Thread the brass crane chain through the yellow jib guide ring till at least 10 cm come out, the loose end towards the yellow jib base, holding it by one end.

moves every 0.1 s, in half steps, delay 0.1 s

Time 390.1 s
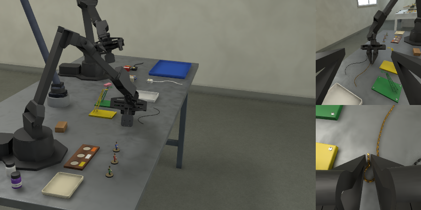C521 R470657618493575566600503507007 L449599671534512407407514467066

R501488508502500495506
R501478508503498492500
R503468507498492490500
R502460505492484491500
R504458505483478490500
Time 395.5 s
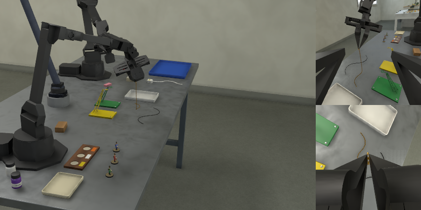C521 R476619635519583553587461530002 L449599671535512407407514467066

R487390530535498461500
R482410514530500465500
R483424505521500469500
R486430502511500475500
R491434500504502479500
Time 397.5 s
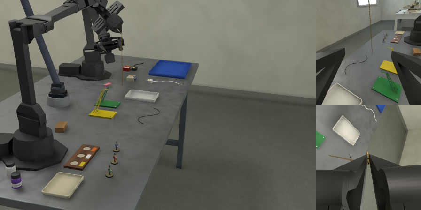C521 R459567629547566559562428532002 L449599671535512407407514467066

R441464450500492491500
R447478454501492493500
R455482458502494495500
R462482464502494495500
R469484470
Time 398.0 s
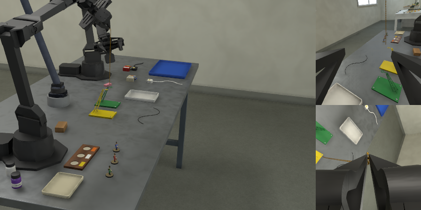C521 R448563622547565561557426536002 L449599671535512407407514467066

R476484476503496497500
R483484481
hold
hold
hold
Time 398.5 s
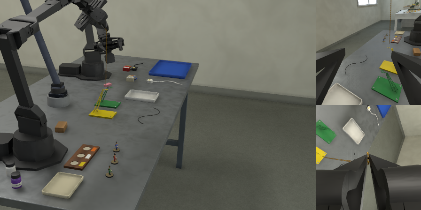C521 R445563619546564561555425537002 L449599671535512407407514467066

hold
hold
hold
hold
hold
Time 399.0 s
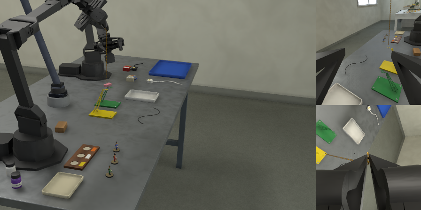C521 R445563619546565561555425537002 L449599671535512407407514467066

hold
hold
hold
hold
hold
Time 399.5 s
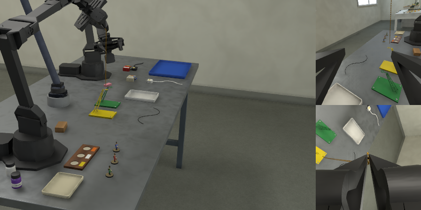C521 R445563619546565561555426537002 L449599671535512407407514467066

hold
hold
hold
hold
hold
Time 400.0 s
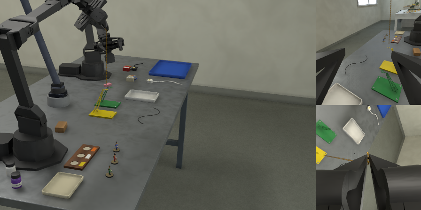C521 R445563619546565561555426537002 L449599671535512407407514467066

hold
hold
hold
hold
hold
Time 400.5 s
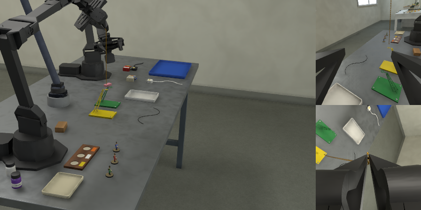C521 R445563619546565561555426537002 L449599671535512407407514467066

hold
hold
hold
hold
hold
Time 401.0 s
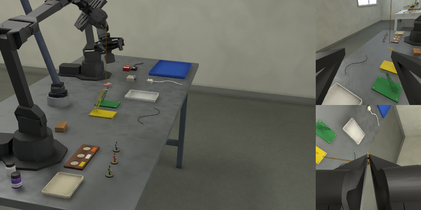C521 R445563619546565561555426537002 L449599671535512407407514467066

hold
hold
hold
hold
hold
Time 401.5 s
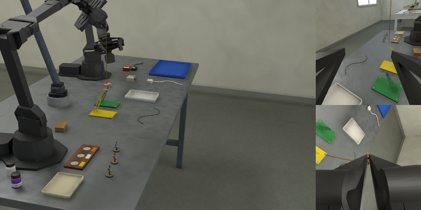C521 R445563619546565561555426537002 L449599671535512407407514467066

hold
hold
hold
R499484492
R500484491505500498500
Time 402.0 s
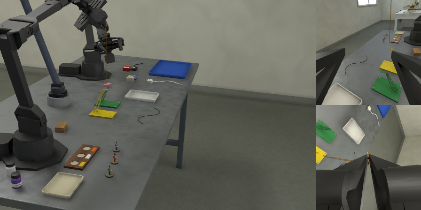C521 R445563619546565561555426537002 L449599671535512407407514467066

R502486490
R501488488
R501490488
R501490487
R501490488
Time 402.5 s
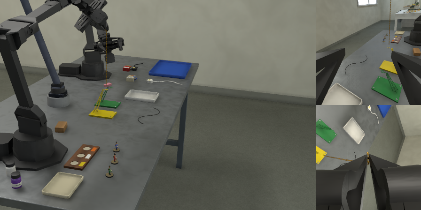C521 R445564619546564561555425537002 L449599671535512407407514467066

R501490488
R500490489
hold
R499486492
hold
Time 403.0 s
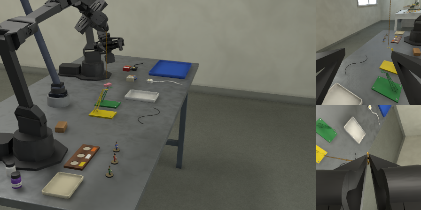C521 R445565618546564561555425537002 L449599671535512407407514467066

R499484492
hold
hold
hold
hold
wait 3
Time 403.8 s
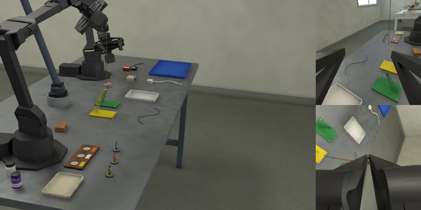C521 R445566618546564561555425537002 L449599671535512407407514467066

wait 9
R498484495
R496486495
R496488495
R496490495
R496490495
R496490495
R496490495
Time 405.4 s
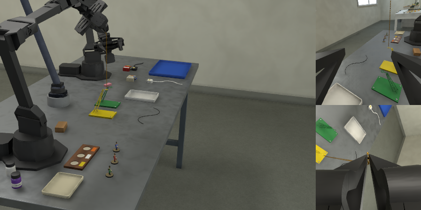C521 R445567618546565561556426537002 L449599671535512407407514467066

R496492495
R496494495
R498500495
R498506495
R497512493
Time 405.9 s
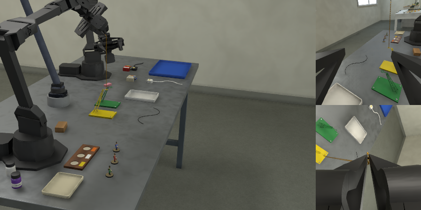C521 R445569618546565561556426537002 L449599671535512407407514467066

R498522495
R498536495
R498552495
R498564495
R499576498503498497500
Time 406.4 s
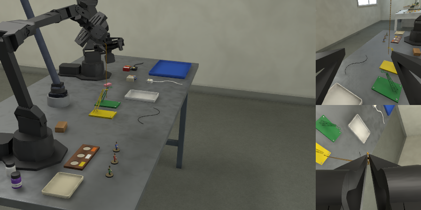C521 R445579618546565561556426537002 L449599671535512407407514467066

R500582500501498497500
R500576500
R500564500
R501548502
R501532502
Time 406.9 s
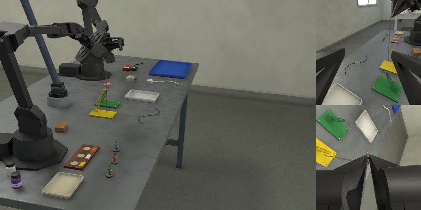C521 R445596618546564561556426537002 L449599671535512407407514467066

hold
R500506500
hold
hold
hold
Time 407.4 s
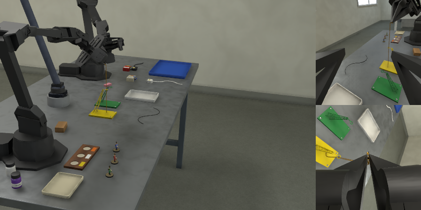C521 R445599618546565561555425537002 L449599671535512407407514467066

R501494502
hold
hold
hold
hold
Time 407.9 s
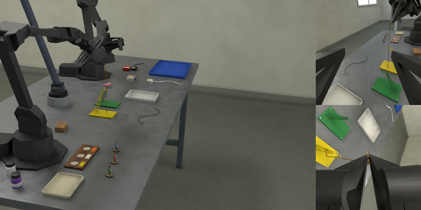C521 R445599618546565561555425537002 L449599671535512407407514467066

hold
R510500487504502498500
R519506468505506498500
R534518443505512498500
R543522424508516499500
R547538418508518499500
R544552422504516500500
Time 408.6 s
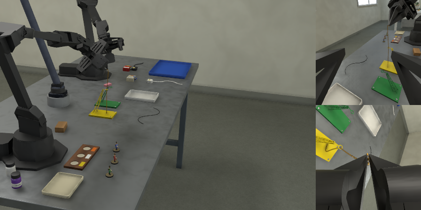C521 R448603612548564560557425535002 L449599671535512407407514467066

R534570437500512504500
R521584458494508507500
R506596484491500510500
R494602507490494513500
R487588521491490510500
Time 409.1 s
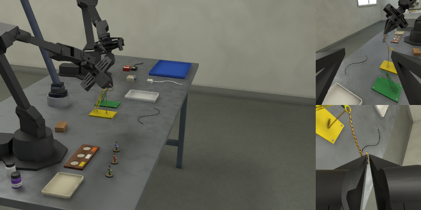C521 R455619599551567554563428530002 L449599671535512407407514467066

R485564526495490509500
R488538523
R491518515498494501500
hold
hold
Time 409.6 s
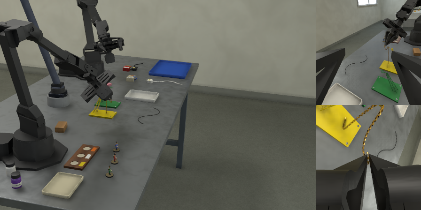C521 R453633602544573553565434537002 L449599671535512407407514467066

hold
R499496503502498499514
hold
hold
R501496502
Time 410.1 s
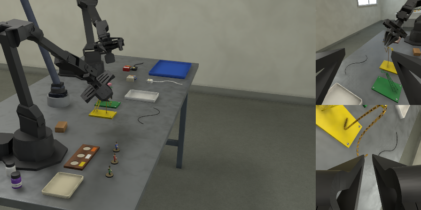C521 R453633603544573553565434538011 L449599671535512407407514467066

R502494499502500499540
R503486488501502497540
R503474472503506497540
R501448454508510492532
R497424443512512488500
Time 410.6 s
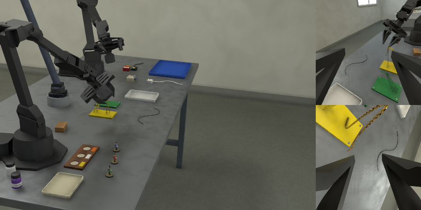C521 R453633601544573552565434538043 L449599671535512407407514467066

R491408440515510485500
R488402444517508484500
R489410455517506484500
R492426466514506487500
R494452481
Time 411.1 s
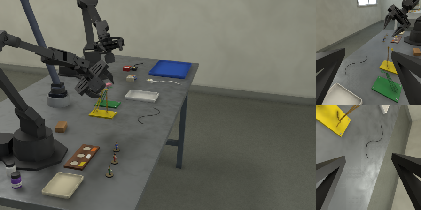C521 R451617591553564555561426527066 L449599671535512407407514467066

hold
hold
hold
hold
hold
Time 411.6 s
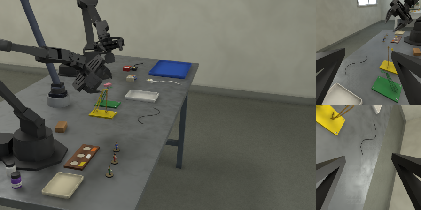C521 R450612588556561556560424524066 L449599671535512407407514467066

hold
hold
hold
hold
hold
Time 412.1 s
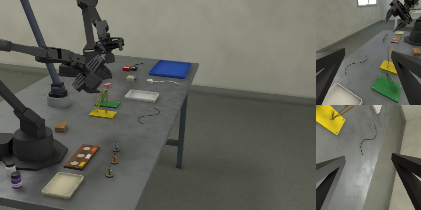C521 R450612588556561556560424524066 L449599671535512407407514467066

hold
hold
hold
hold
hold
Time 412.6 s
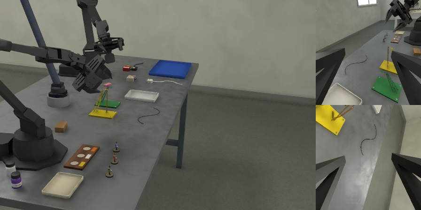C521 R450612588556561556560424524066 L449599671535512407407514467066

hold
hold
hold
hold
hold
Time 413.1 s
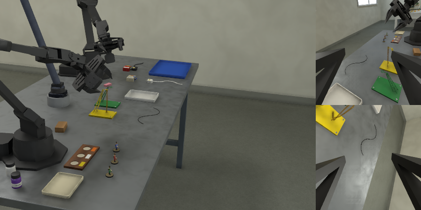C521 R450612588556561556560424524066 L449599671535512407407514467066

done
